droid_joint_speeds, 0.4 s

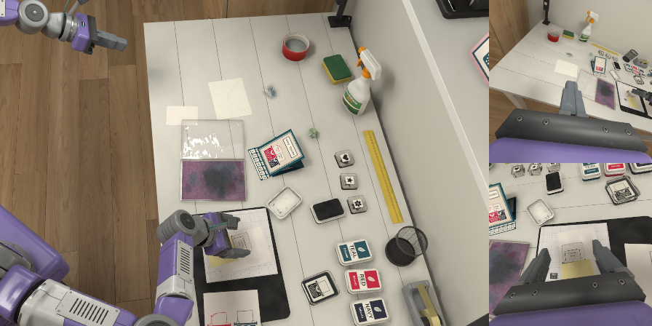R joints 80 73 59 116 26 -64 97, 468 -433 71, 55 -42 -72, -60 -80 0, 81. L joints 37 53 45 94 -4 8 125, 637 94 271, 61 -61 -50, -63 -76 15, 0. Torso joints 271. Camera 60 -633 1297, 42 23 -88, 59 -80 8

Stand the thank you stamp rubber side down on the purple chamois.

[-0.05, 0.21, -0.09, -0.27, -0.15, 0.09, -0.01, 0.14, 0.00, -0.01, 0.00, 0.00, 0.00, 0.00, 0.00, 1.00, -0.003]
